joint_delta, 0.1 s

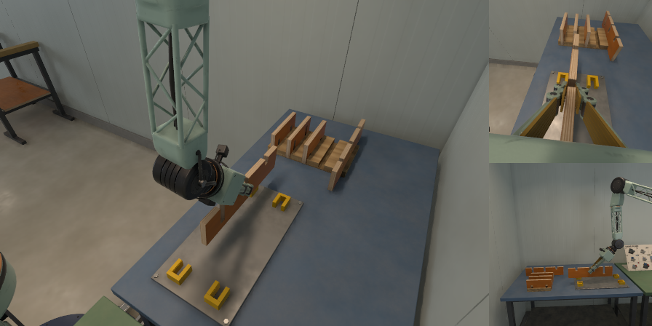R joints 51 60 126 -49 -48 -2, 634 -449 131, 70 2 -71, -3 -100 -5, 18. Torso joints 325. Base. Camera 86 -778 743, 67 40 -63, 51 -86 -1

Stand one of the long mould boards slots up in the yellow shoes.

R534497532451496512491 B500500500
